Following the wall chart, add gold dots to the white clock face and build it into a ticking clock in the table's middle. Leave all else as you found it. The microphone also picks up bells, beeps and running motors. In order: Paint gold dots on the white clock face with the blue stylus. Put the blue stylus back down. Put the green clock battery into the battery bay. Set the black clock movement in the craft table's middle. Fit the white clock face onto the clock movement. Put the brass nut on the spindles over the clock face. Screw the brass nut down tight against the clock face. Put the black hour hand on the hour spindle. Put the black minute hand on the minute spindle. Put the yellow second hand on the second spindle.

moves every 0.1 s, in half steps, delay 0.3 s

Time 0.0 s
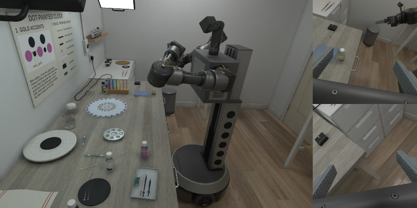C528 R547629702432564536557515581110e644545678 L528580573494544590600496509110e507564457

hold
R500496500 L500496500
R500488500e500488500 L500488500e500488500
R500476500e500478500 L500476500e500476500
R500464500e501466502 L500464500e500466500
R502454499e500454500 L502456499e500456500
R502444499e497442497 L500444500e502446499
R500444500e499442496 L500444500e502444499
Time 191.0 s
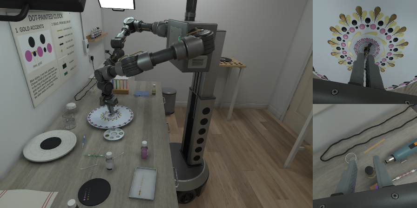C528 R393617625432571520528500596030e449529661 L432658521509598519409500541006e472563480

L500518500
L500522500
hold
hold
L500522500500500500500
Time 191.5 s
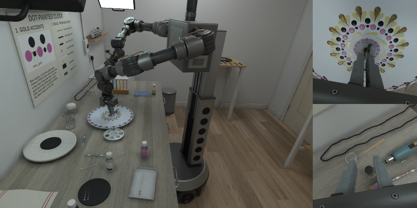C528 R393617625432571520528500596030e449529661 L432659521508598519409500541006e473563481

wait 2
L500510500
L500498500
L500496500
hold
L505496503
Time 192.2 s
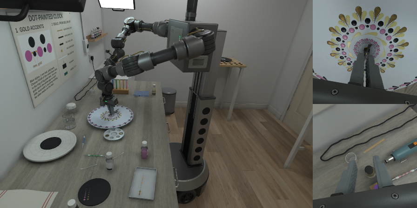C528 R393617625432571520528500596030e449529661 L432659521508598519409500541006e473563481

L505496506
L504500505
hold
L500504500
L500506500
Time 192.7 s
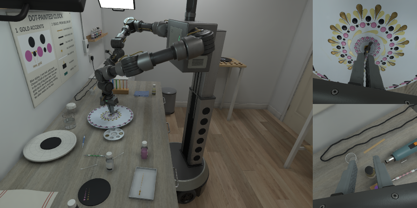C528 R393617625432571520528500596030e449529661 L432658522508598519409500541006e472563479

L503506500
L504502499
L500500497
L496500498
L496500501
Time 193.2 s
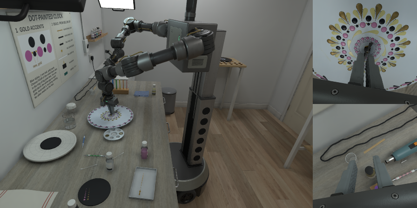C528 R393617625432571520528500596030e449529661 L432659522508598519409500541006e473563480

L497500505
L501500504
L504500502
L506500495
Le500492490
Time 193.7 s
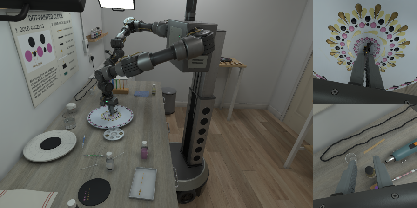C528 R393617625432571520528500596030e449529661 L432659522508598519409500541006e473563481

L500500497
L496498498
L496500501
L495500504
L501500504
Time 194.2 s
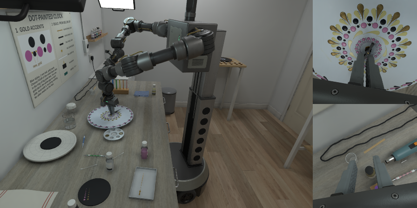C528 R393617625432571520528500596030e449529661 L432659521508598519409500541006e472562480

L504500502
hold
L500500497
L499496498
L499492498
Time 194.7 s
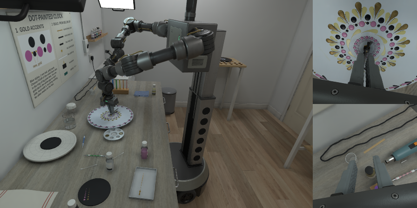C528 R393617625432571520528500596030e449529661 L432659522508598519409500541006e472562480

L499494496
L499498493
hold
L499500498
L499504498
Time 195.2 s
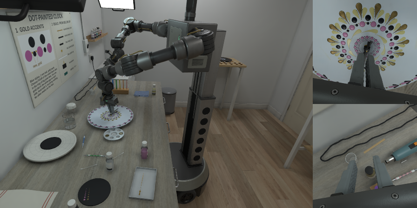C528 R393617625432571520528500596030e449529661 L432658522508598519409500541006e472562480

L500508500
L501510502
L501510502
L501514502
L501516502
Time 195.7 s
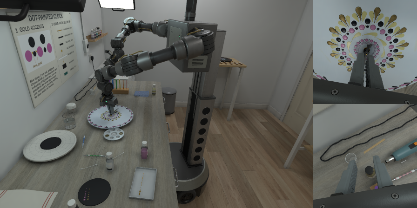C528 R393617625432571520528500596030e449529661 L432659521508598519409500541006e472562480

L501520502
L501524502
hold
hold
hold
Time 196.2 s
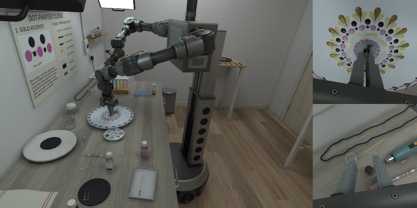C528 R393617625432571520528500596030e449529661 L432659521508598519409500541006e472563481

hold
hold
L501514502
L500504500
L501488502
L503468497
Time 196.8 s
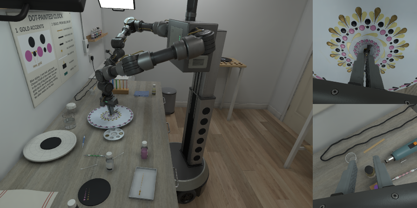C528 R393617625432571520528500596030e449529661 L432659521508598519409500541006e472563481

L512450477
L521444449500496500500
L530448421500494500500
L541456402500492500500
L546470389502492499500
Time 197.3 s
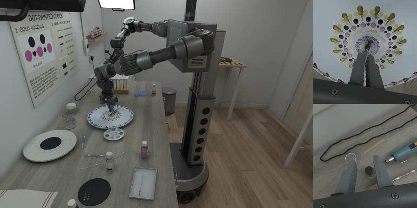C528 R393617625432571520528500596030e449529661 L432654520508598519409500541006e472560475

L548480388502492499500
L546488387500492500500
L548490388500492500500e558482400
L548494388500494500500
L548494385502494499500
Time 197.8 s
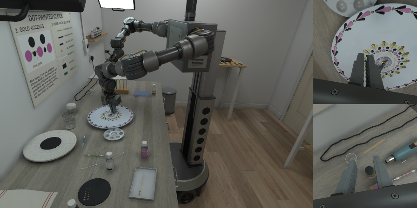C528 R393617625432571520528500596030e449529661 L442644496507598520406500535006e480554445

L546498387499492498500
L546498387499492498500
L548500385500492500500
L546500387500492500500
L548502385500492500500
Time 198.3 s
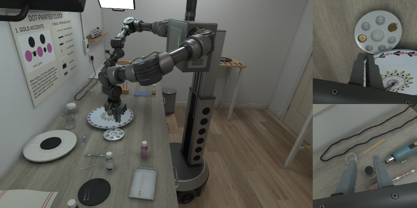C528 R393617625432571520528500596030e449529661 L454643467505598520404499529006e496551422

L548504388500492500500
L546506387500492500500e565484459
L546508387500492500500e557484466
L546508387499492498500
L546510387499492498500
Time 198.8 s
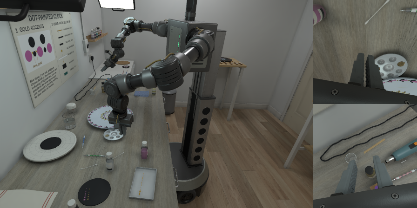C528 R393617625432571520528500596030e449529661 L464643441504598520403499523006e515548407

L546512387500492500500
L546514389500492500500
L548518388500492500500
L546524389500492500500
L545536391500492500500
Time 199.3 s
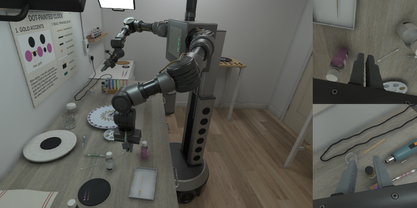C528 R393617625432571520528500596030e449529661 L477645410503598521401500515006e528546400

L540544400498492501500
L530546426
L519540454
L506524479
L502508493499498498500
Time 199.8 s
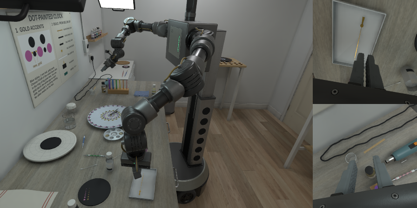C528 R393617625432571520528500596030e449529661 L489652383501598522400499508006e529551401

L500500500
hold
hold
hold
hold
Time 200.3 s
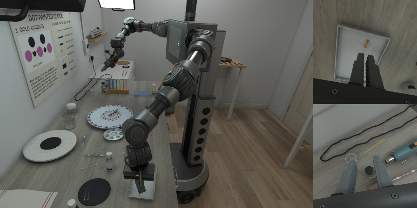C528 R393617625432571520528500596030e449529661 L491658376501598521400500506006e524556404

hold
L502512509500502500500
L503526516500504500500
L504536517500504500500
L501534514
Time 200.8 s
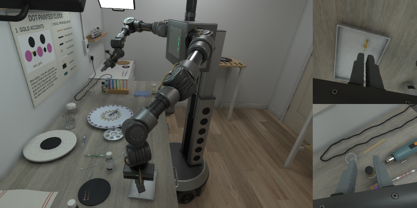C528 R393617625432571520528500596030e449529661 L491658376501598521400500506006e524556404

L501528507500502500500
L501520502
L500512500
L500508500
hold
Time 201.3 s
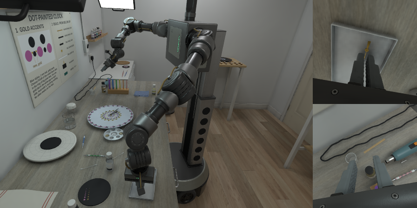C528 R393617625432571520528500596030e449529661 L492665380502598521400500509006e524561406

hold
hold
L500504500500500500494
hold
hold
hold
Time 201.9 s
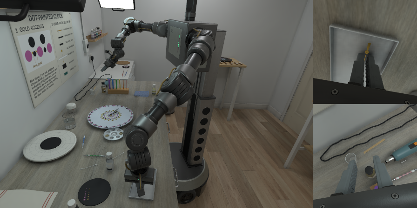C528 R393617625432571520528500596030e449529661 L492666380502598521400500509006e523562407

hold
hold
hold
hold
hold
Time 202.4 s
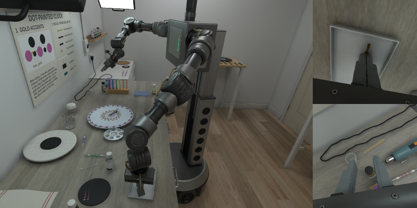C528 R393617625432571520528500596030e449529661 L491666380502598521400500509000e523562407

L503502500
L503498500
L502492499
L500482500
L498470504
L495456509
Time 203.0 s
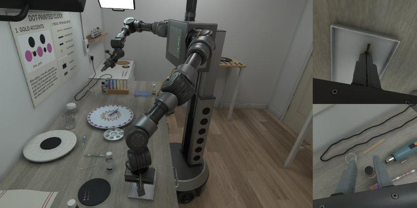C528 R393617625432571520528500596030e449529661 L492666380502598521400500509000e523562407

L490434526500502500500
L480416548500506500500e541428468
L474410566500508500500
L468418578502508499500
L463436590502506499500
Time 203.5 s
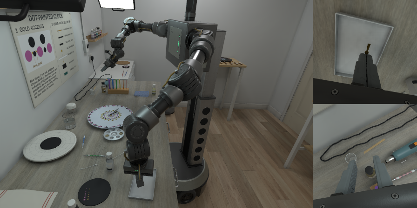C528 R393617625432571520528500596030e449529661 L490655383502598520401500510000e528554402

L458454600502506499500
L456468604500506500500
L454474605501508502500
L454480608503508500500
L454486611502506499500e445498522
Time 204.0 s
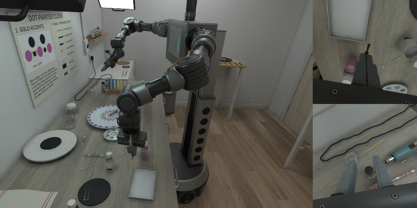C528 R393617625432571520528500596030e449529661 L481639404503598520401500516000e533543398

L454492608500506500500
L454494608500506500500
L456498607502506499500
L455500609502506499500
L454504608501508502500
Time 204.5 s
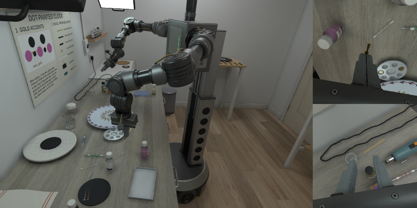C528 R393617625432571520528500596030e449529661 L471635428504598520402500521000e522542402

L454506611500508500500
L454508608500506500500e426512561
L454508608500506500500e424508568
L454510608501506502500
L456514607500506500500
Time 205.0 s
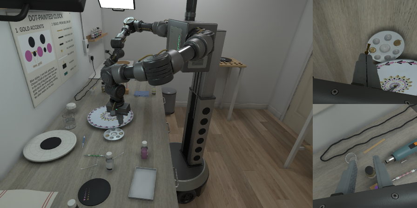C528 R393617625432571520528500596030e449529661 L458635458506598520404500528000e505546413

L454516608500506500500
L456518607500506500500
L456520607501506502500
L456524607501508502500
L456530604500508500500
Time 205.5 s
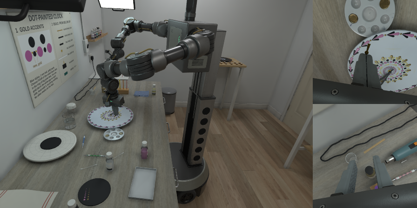C528 R393617625432571520528500596030e449529661 L447639485507598519405500533000e487550433

L457538602500506500500
L459546598498506501500
L461550591500506503500
L471546568
L482534541501502502500
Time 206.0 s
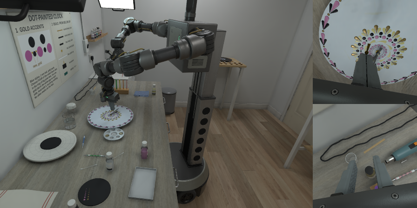C528 R393617625432571520528500596030e449529661 L436647512509598519408501538000e474555460

L493520516
hold
hold
hold
hold
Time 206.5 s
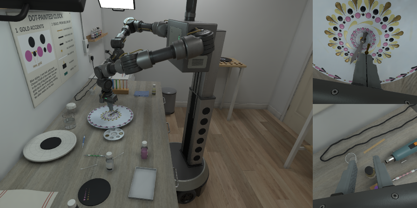C528 R393617625432571520528500596030e449529661 L430655524509598519409500541000e472561482

L502506493
L507512486
L507516484
L505514488
L503508495
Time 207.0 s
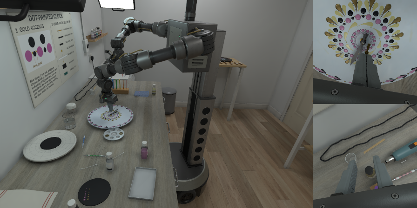C528 R393617625432571520528500596030e449529661 L431656523508598519409500541000e472561482

L502502499
hold
hold
hold
hold
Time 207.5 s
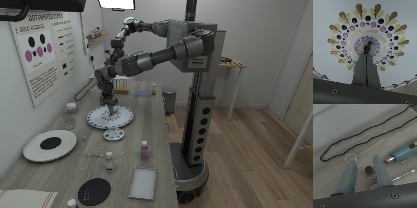C528 R393617625432571520528500596030e449529661 L432658521508598519409500541000e472563479

L500500500
L500502500500500500510
L500502500500500500507
hold
hold
L502500499
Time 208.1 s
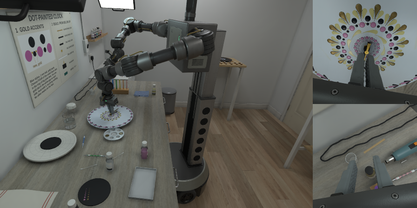C528 R393617625432571520528500596030e449529661 L432658521508598519409500541005e472563479

L504500499
hold
L500500497
L496500498
L496500501
